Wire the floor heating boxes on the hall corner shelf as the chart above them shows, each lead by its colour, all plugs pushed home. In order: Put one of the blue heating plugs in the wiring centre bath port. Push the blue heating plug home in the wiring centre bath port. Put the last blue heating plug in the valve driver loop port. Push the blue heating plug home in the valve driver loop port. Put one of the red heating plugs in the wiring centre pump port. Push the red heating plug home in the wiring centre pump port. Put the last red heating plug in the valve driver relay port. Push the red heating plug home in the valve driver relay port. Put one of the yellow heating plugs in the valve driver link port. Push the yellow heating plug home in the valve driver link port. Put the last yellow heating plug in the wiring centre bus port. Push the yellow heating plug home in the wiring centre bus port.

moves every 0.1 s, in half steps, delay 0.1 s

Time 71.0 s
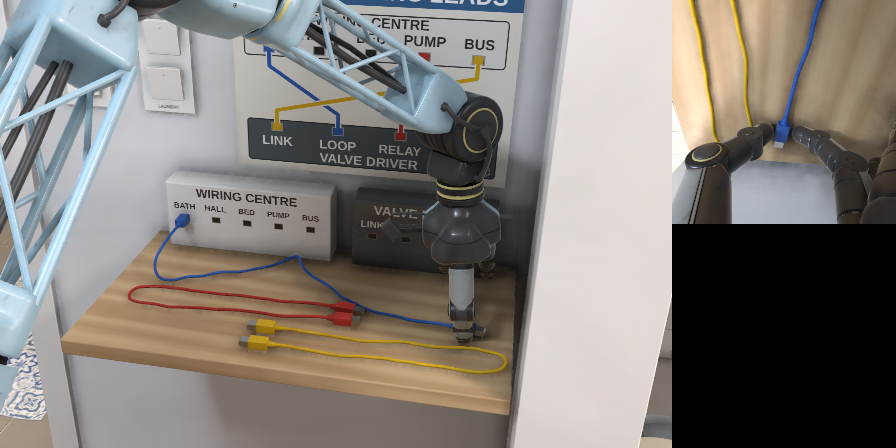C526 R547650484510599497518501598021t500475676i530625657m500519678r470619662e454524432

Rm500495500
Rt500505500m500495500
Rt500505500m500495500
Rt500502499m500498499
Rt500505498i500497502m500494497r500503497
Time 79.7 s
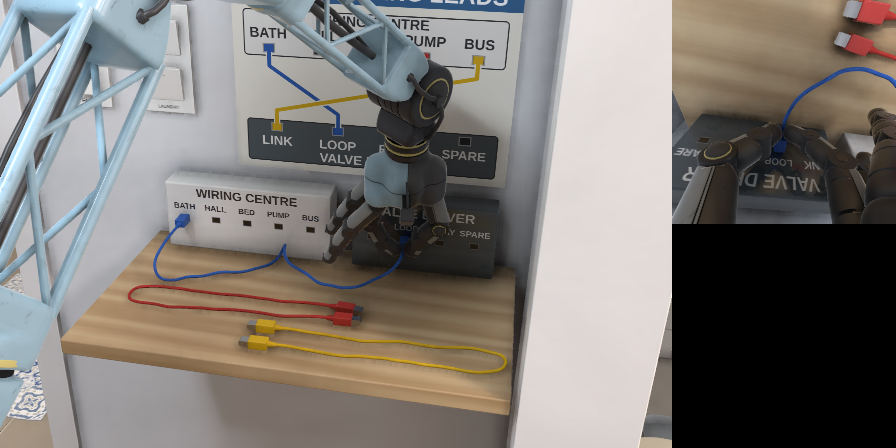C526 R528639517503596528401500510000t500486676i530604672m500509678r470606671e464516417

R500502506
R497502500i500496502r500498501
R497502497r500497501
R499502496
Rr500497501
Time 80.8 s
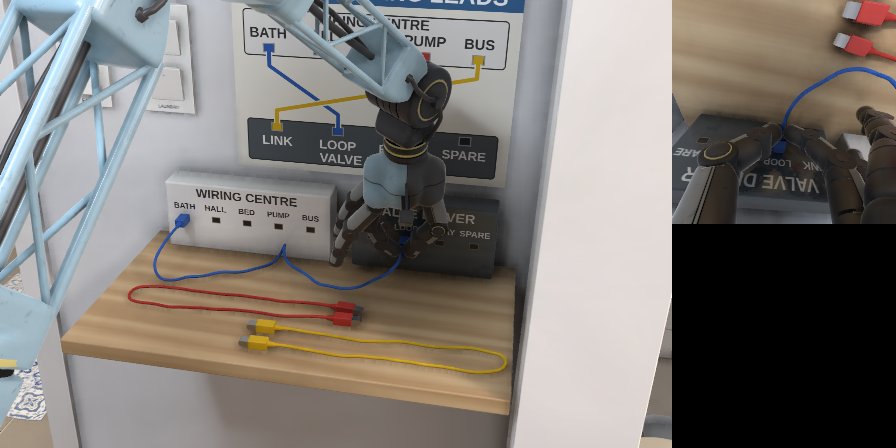C526 R527639516503596529400500510000t500486676i530594676m500509678r470594676e464515416

R498484494t500489500i500522486m500514500r500519489
R497474490t500488500i500520486m500516500r500520487
R497460484i500514489m500512501r500514489
R493452480500506500500t500496500e474474478
R481456469496528501500
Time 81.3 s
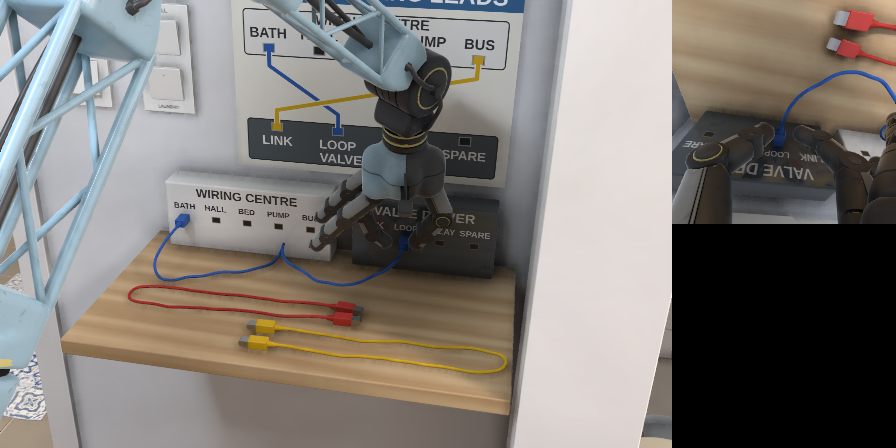C526 R527634514503596529400500510025t500475676i530621660m500523678r470620661e462512413

R466468463494550502500i500501499
R461484463493562504500
R461494463491568505500
R462500464490570506500
R460500465490572506500
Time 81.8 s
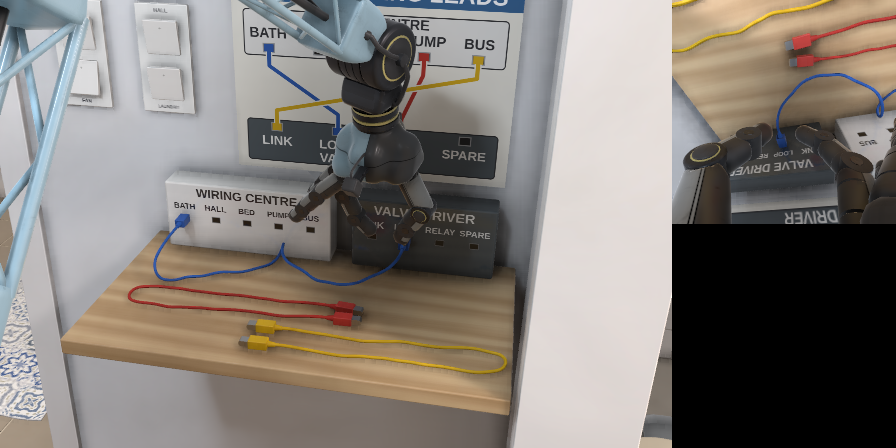C526 R519626505511597521414499552027t500474676i530625657m500524678r470624657e447505410

R462500464491574508500e442500518
R459500464492576509500e446502517
R458504462493576511500e455502512
R461506463493574511500e462502508
R470530470496558508500e476510518
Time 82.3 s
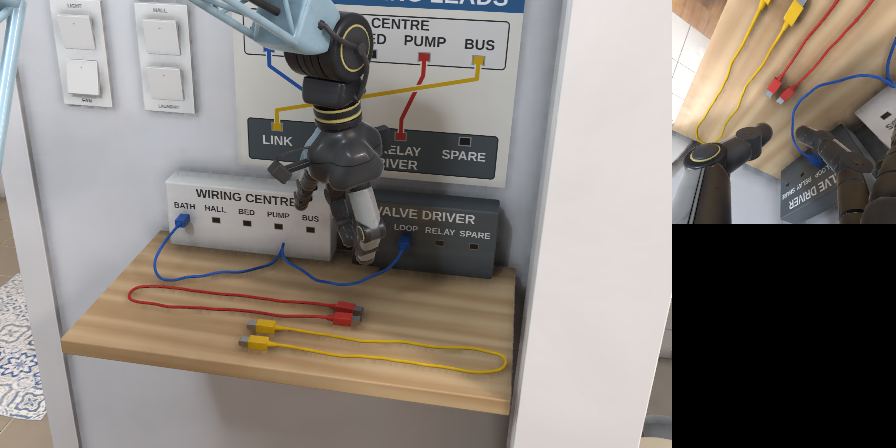C526 R508627494513599506468499595027t500474676i530625657m500524678r470624657e432504412

R482564481497538505500
R491578492498518504500
R497566497
R500538497500500500500
R500514500
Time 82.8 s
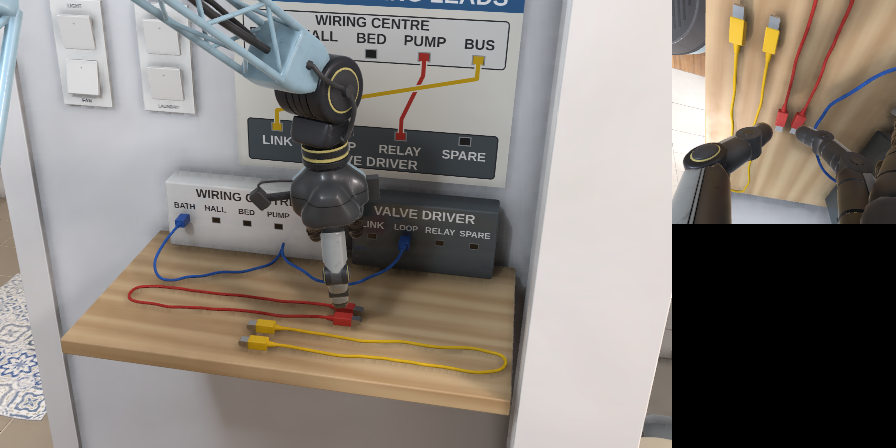C526 R504641490509600500499500600027t500474676i530625657m500524678r470624657e430509419

hold
hold
R483512499500504500500
R468524496500508500500
R473530496
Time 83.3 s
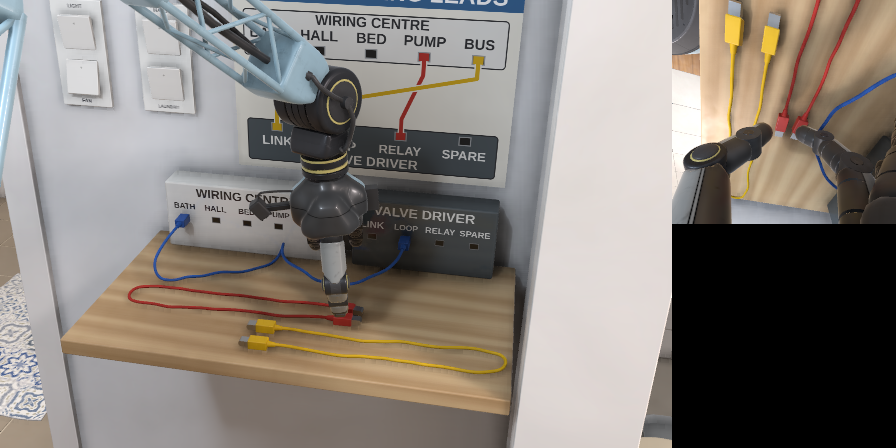C526 R503643489510600500500500600027t500474676i530625657m500524678r470624657e430509420

R490526498
R506520500
R511512501
R518504503
R519502505
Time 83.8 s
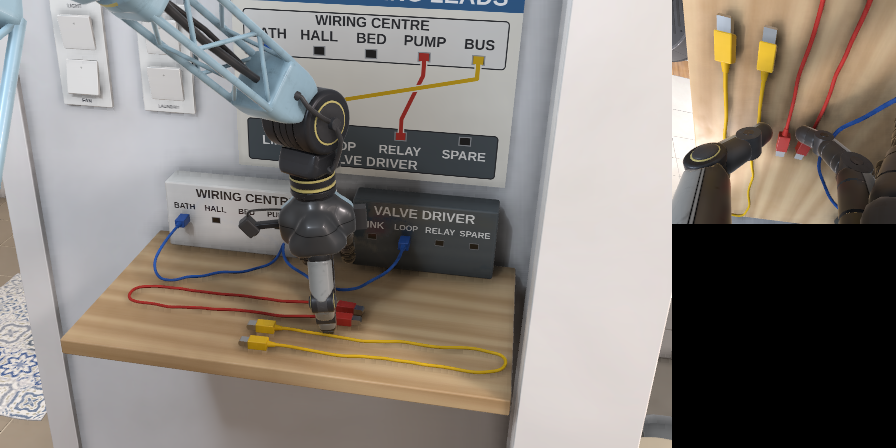C526 R500649489510600500502500600027t500474676i530625657m500524678r470624657e429511422

R518504506
R515506503
hold
Rt500499501
R503506500
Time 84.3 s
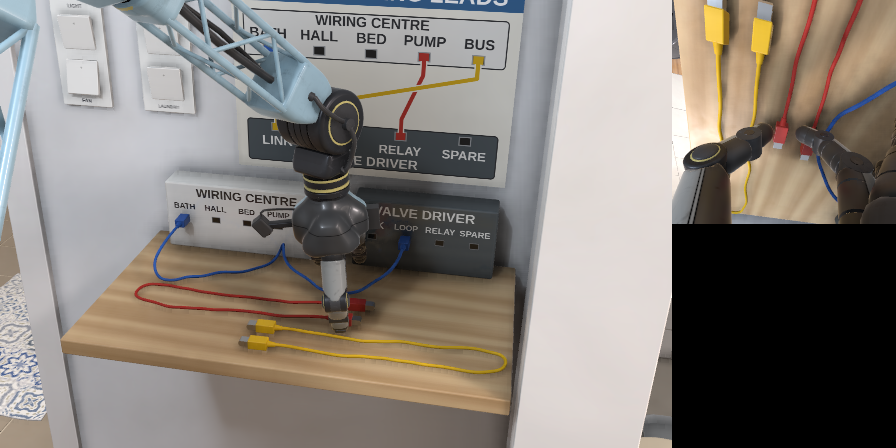C526 R504650490509600499503500600026t500475675i530625657m500524678r470624657e431512424

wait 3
Rt500503501m500497501
Rm500496501
Rt500504500m500495500
Rt500505500m500494500
Rt500505500m500494500
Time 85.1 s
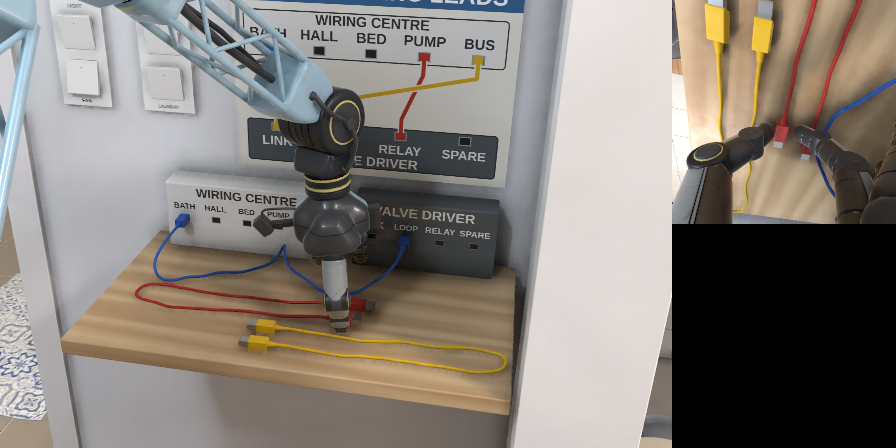C526 R504649490509600499503501600021t500476676i530625657m500521678r470624657e432512424

R500506503502500499500t500505500m500494500
Rt500505500m500494500
Rt500503500m500497500
Rt500504499i500498501m500494498r500499501
Rt500507498i500493506m500490496r500494505
Ri500493506r500493506
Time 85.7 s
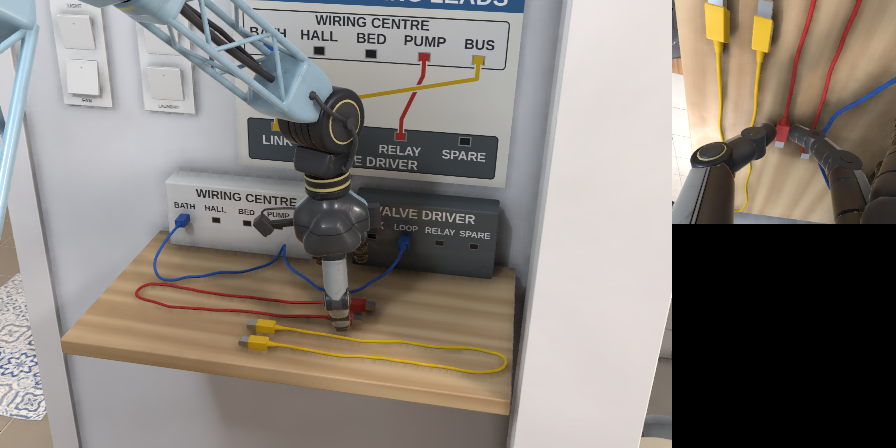C526 R505649490510600499503501600013t500479677i530624657m500515679r470624657e431512424

R498502501t500510496i500492506m500487494r500492506
R498494501t500512496i500492506m500485494r500492506
R500482500i500492506m500485494r500492506
R500468500i500492505r500492505
R500452500i500492505r500492505
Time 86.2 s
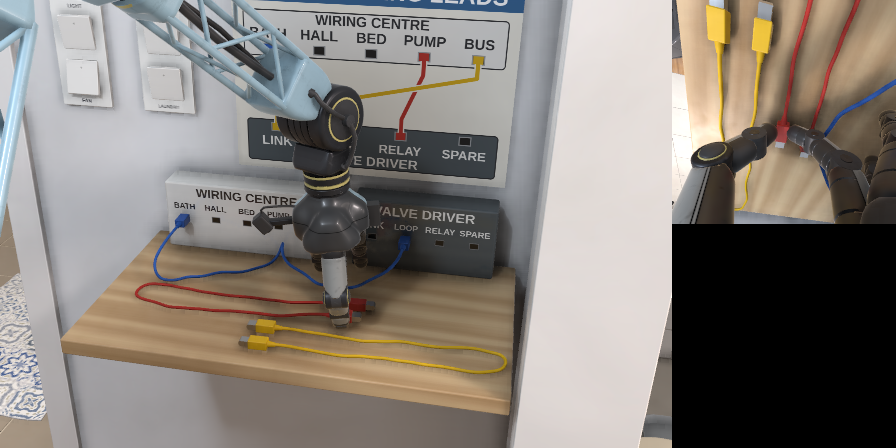C526 R504648490510600500503500600011t500480676i530612666m500514678r470613666e431512423

R498436501500498500500i500492505r500492505e485480473
R489428509500488500500i500492505r500492505
R473432520500476500500i500491504r500492504
R462448529500466500500i500494503r500492504
R453468537499456498500i500496502r500494503
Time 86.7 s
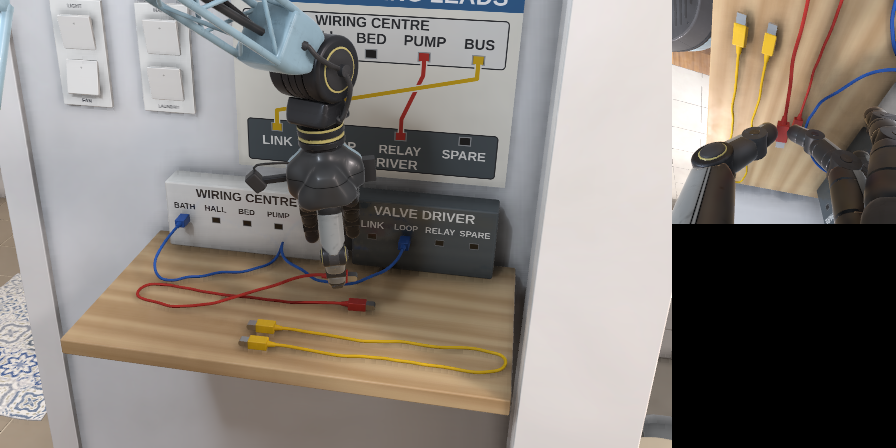C526 R502632492510600501493499600010t500480676i530600674m500514678r470601673e428506415

R447482542497452500500
R445484541500452500500
R450484540500452500500
R453486540500450500500
R461492538500450500500
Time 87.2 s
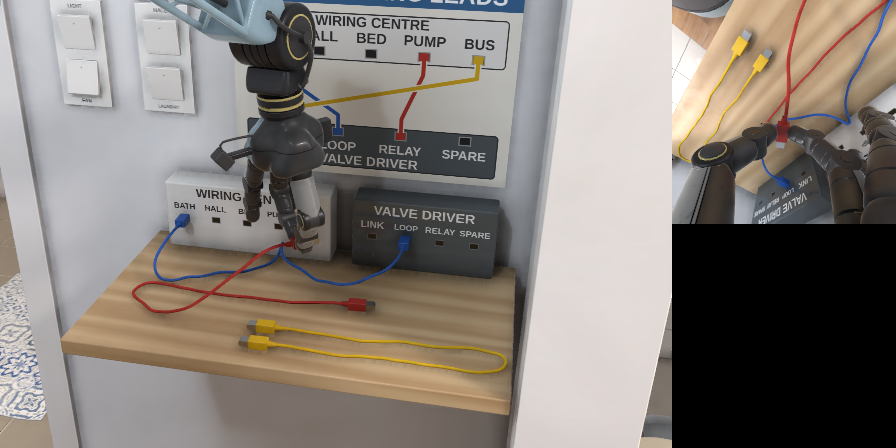C526 R488625502509599505452500588010t500480676i530596676m500514678r470595676e427504411

R472496532501452502500e505502506
R480502530501452502500
R485508529500452500500
R489508525500452500500
R489506525500452500500
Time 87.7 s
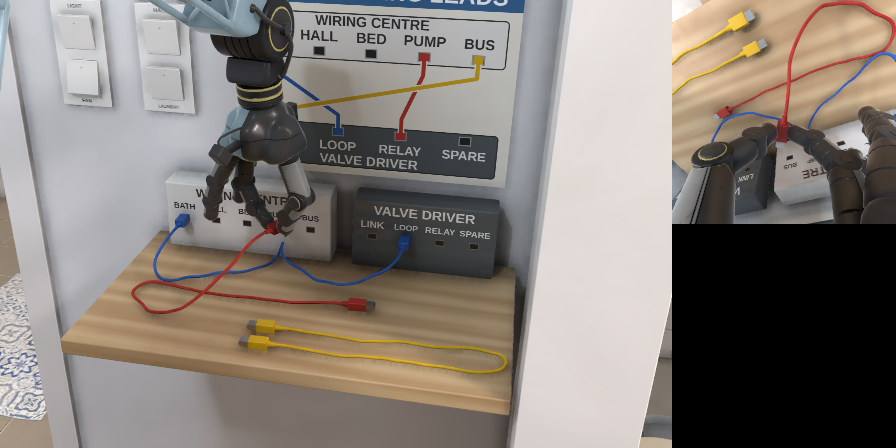C526 R481625511506600508418501557010t500480676i530596676m500514678r470595676e429505413

R489508525500452500500
R488508526503452500500
R493520529503456500500
R497536537500462500500
R501548538500474500500
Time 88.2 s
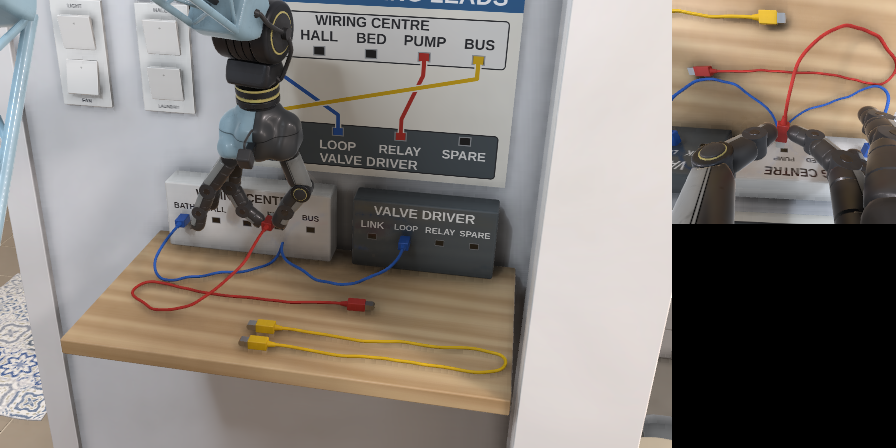C526 R478628519502599510401500516010t500480676i530596676m500514678r470595676e435507416

R503550531500488500500
R503534519
R502516509
hold
hold
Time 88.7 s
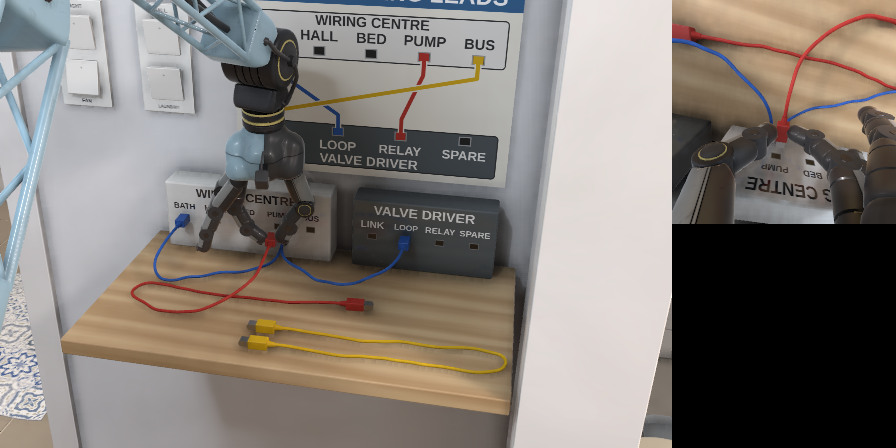C526 R478638526501600509400500504010t500480676i530596676m500514678r470595676e438514424

hold
Ri500507497r500507497
hold
Ri500507496r500507497
Ri500506496r500507496
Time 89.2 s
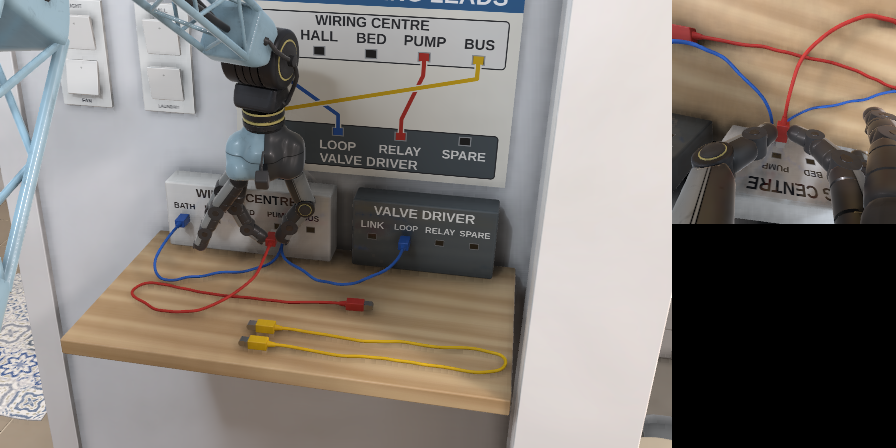C526 R478638525501600510400501504010t500480676i530602674m500514678r470601674e438514424

Ri500506496r500506496
Ri500506496r500506496
Ri500506496r500506496
Ri500506496r500506496
hold
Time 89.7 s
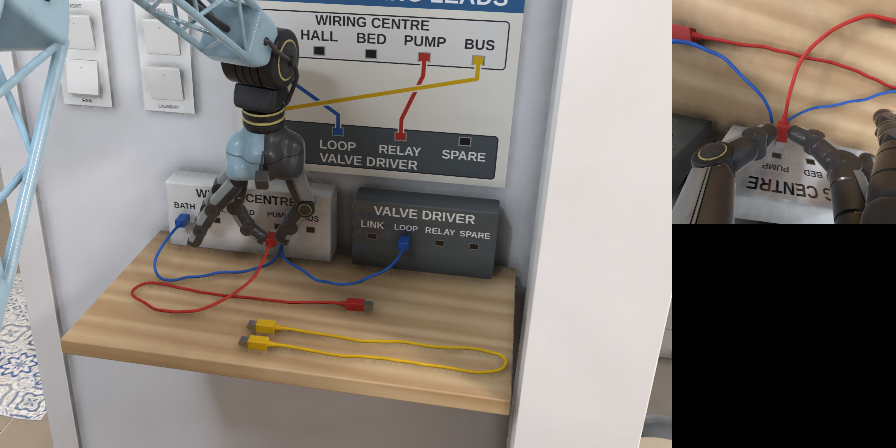C526 R478638525501600510400501504010t500480676i530610668m500514678r470610668e438513424

hold
R505500509
R507500518
R507500520
R504500517
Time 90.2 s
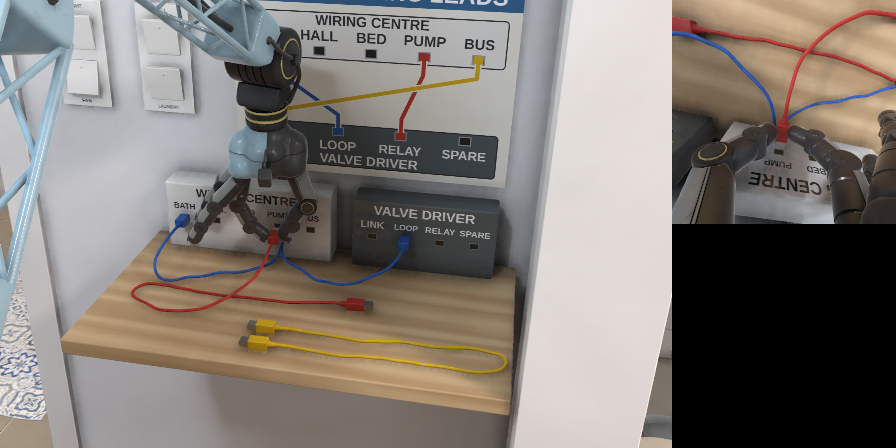C526 R479638528501600510400500504010t500480676i530613666m500514678r470613666e439515425

R503500513502500499500
R502500512e494506508
R502498509
R503500510
R502500509
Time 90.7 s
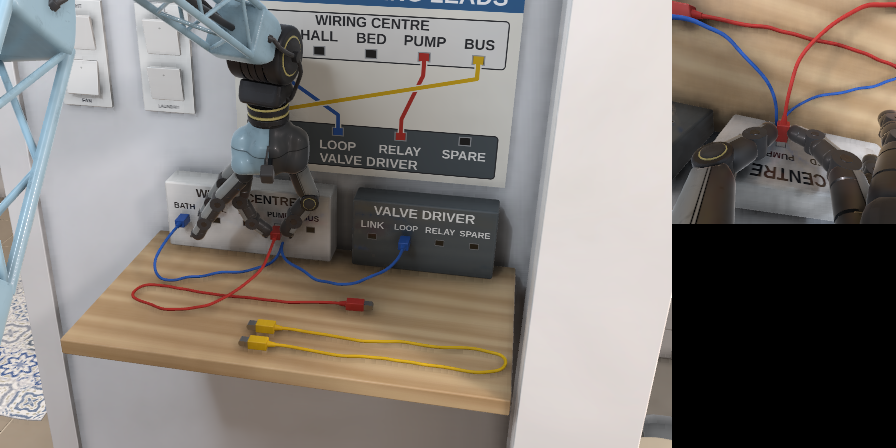C526 R480638531501599510400501504010t500480676i530613666m500514678r470613666e439517428

hold
hold
R501500502t500508497i500505497m500488495r500505497
R499500498503500500500t500503499i500502499m500496499r500502499
R496500493511504501500t500499500i500498501m500500501r500498501
R494502484521506500500i500497502m500501500r500497502
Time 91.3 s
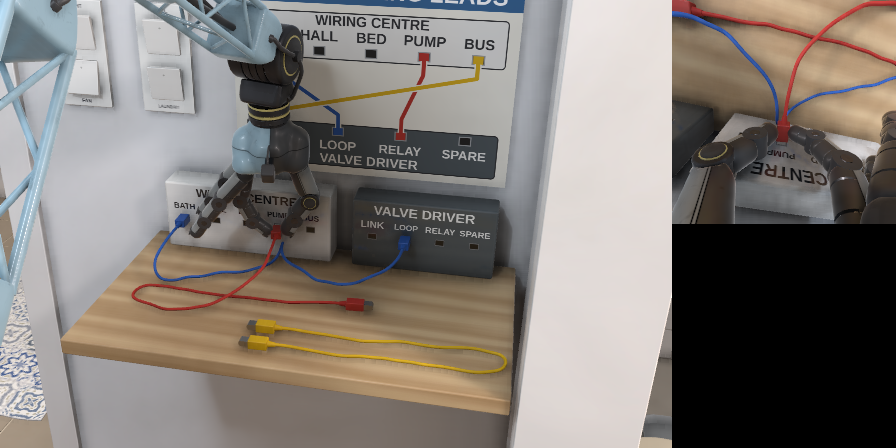C526 R480638531501599511400501504011t500481676i530617664m500515679r470616664e439517428

R493500480526508499500t500499500i500498501r500498501
R492502478526508499500t500499500m500501499
R492506478517504499500t500497499m500503499
R493508480t500494500i500504497m500506500r500504497
Ri500508494r500508494
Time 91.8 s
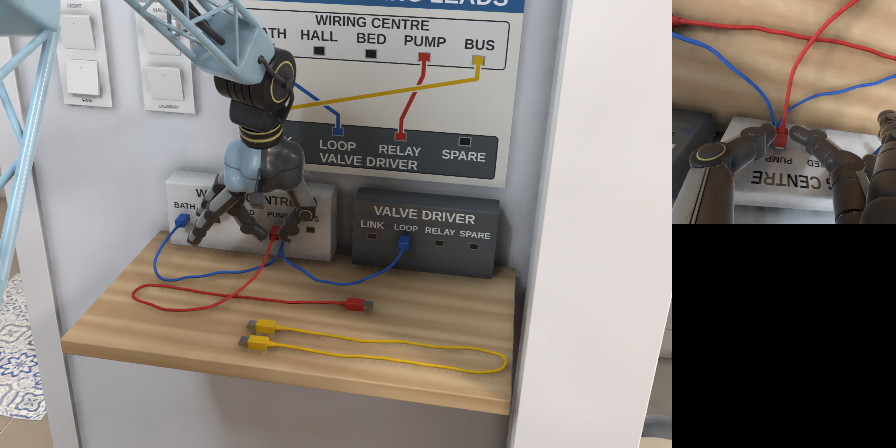C526 R478638527503596529400500510016t500478676i530613666m500517678r470612667e439508417

Rt500498500i500509493r500509493
Rt500501500i500507494m500501500r500508494
Ri500504496r500505496
Rt500502500i500503497m500497500r500503497
Rt500505500m500494500
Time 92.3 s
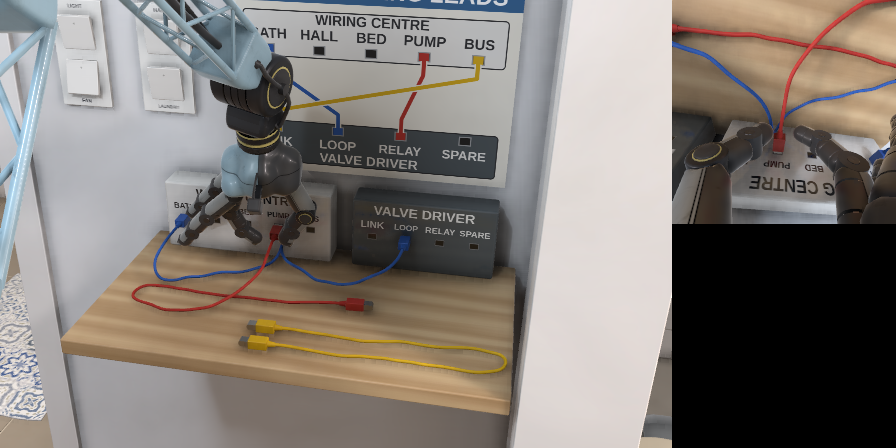C526 R478639526503595530400500510024t500475676i530623658m500522679r470624658e439508416

Rt500505500m500494500
Rt500505500m500493500
Rt500505500m500494500
Rt500505500m500493499
Rt500505500m500493499
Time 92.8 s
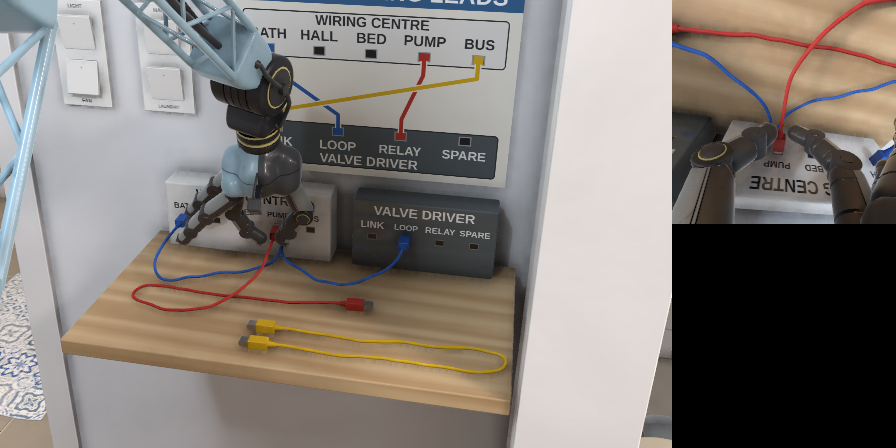C526 R478639526503595530400500510010t500481676i530624657m500514679r470624657e439508416

Rt500501499m500497499
Rt500504498i500498502m500494497r500497503
R500500503t500508497i500495505m500489495r500493506
R501500504t500506498i500493506m500492497r500493506
R502500509i500492506r500492506
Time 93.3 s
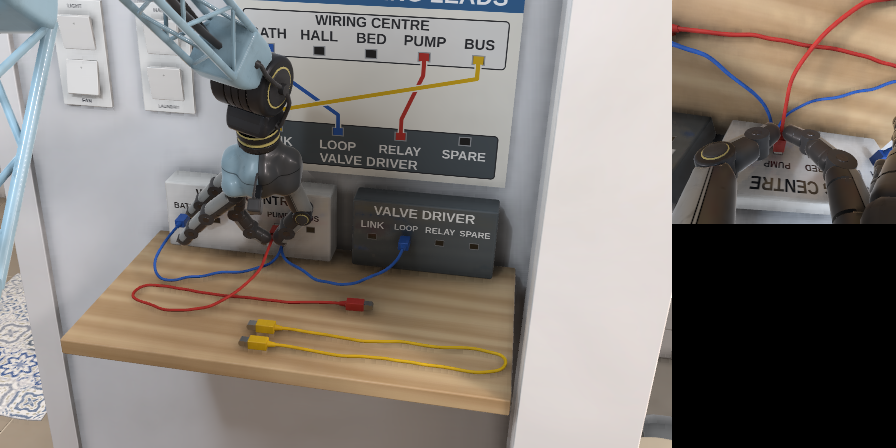C526 R478639526503595530400500510001t500484676i530623658m500508677r470622659e439508416

R503500513t500507498i500492506m500491497r500492506
R501500517t500508497i500492506m500489495r500492506
R503500519t500509497i500492505m500487495r500492505
R501500517t500510496i500492505m500486493r500492505
Rt500511496i500492505m500484493r500492505
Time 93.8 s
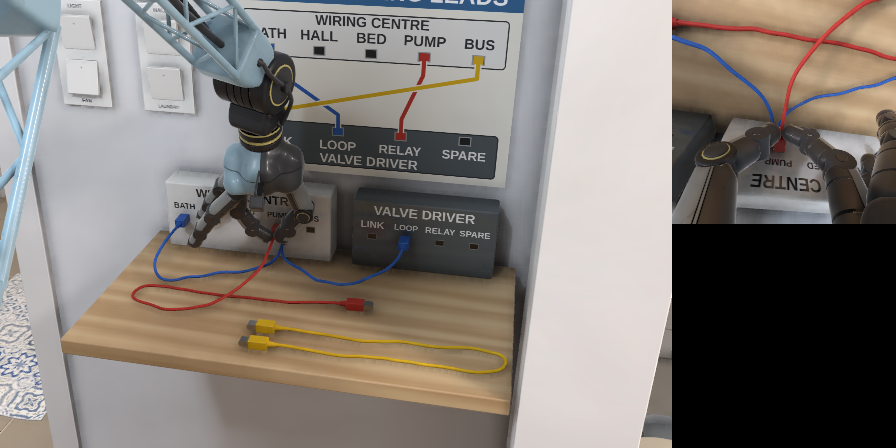C526 R478639528503596529401500510000t500484676i530610668m500508677r470610668e439509418

R500500506i500492505m500483492r500492505
R497500500i500492504r500492504
R497500497i500493503
R499500496t500508497m500489495
Rt500505499i500503499m500494498r500503498
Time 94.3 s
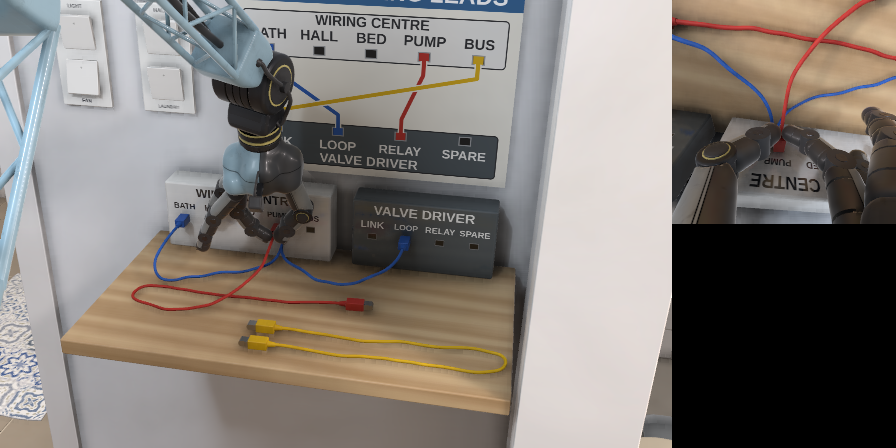C526 R478639527503595530400500510000t500484676i530598675m500508677r470598675e439509417

Rt500505498i500508496r500508496
Ri500510495r500510495
Ri500509495m500493497r500509495
Rt500505498r500506496
R500496497t500501499i500507495m500498498r500507495
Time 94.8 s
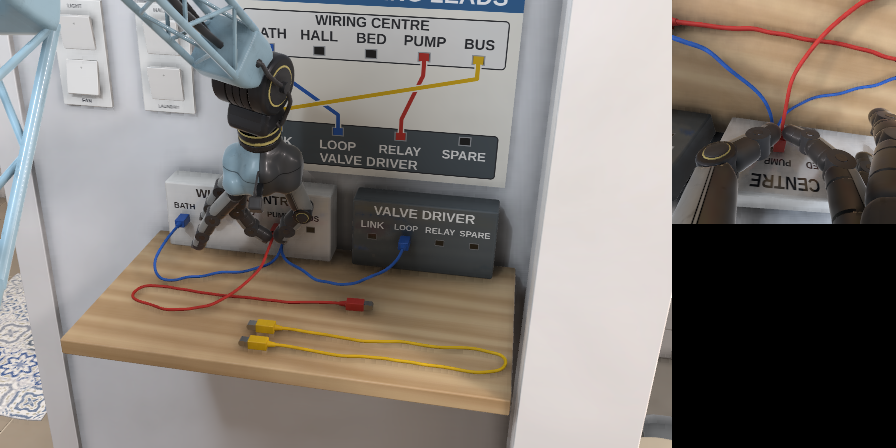C526 R478639527503595530400500510001t500484676i530607670m500508678r470607670e439508417

R500492497t500495500i500512492m500508500r500512492
R499482493t500490500i500514489m500515500r500513490
R499472490i500511491m500515501r500510492
R497458481
R502450472r500505496
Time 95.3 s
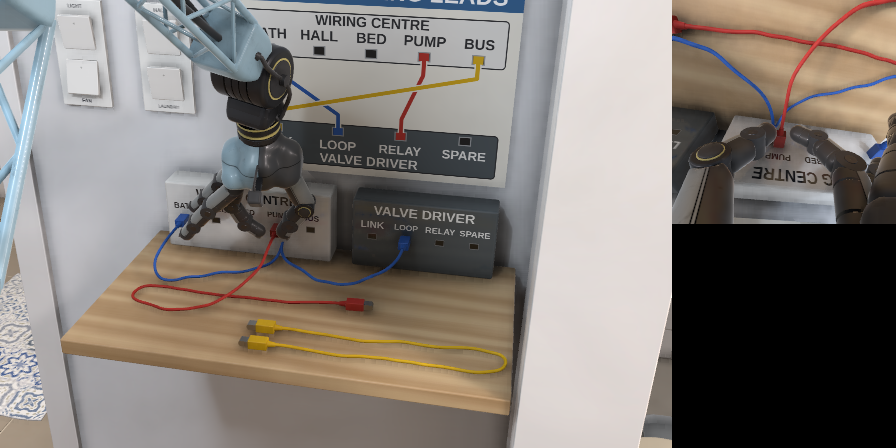C526 R478635526503595530400500510020t500477676i530622659m500520678r470620661e438507415

R523458447r500505496e497472453
R549472425498498501500r500503497e507472447
R566486408496496501500
R572500405r500502498
R564526420497498500500
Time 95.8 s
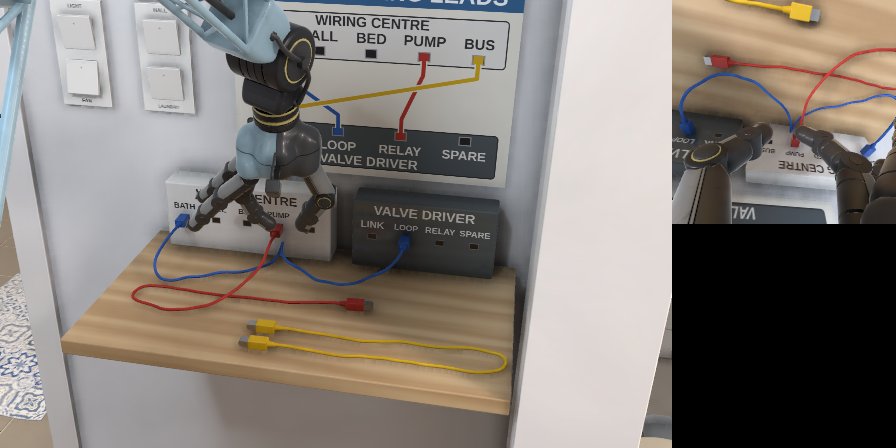C526 R487626510503596529400500508026t500474676i530624657m500524678r470623659e439500401

R548548442
R525560468
R508554488
R500532500
R498512501
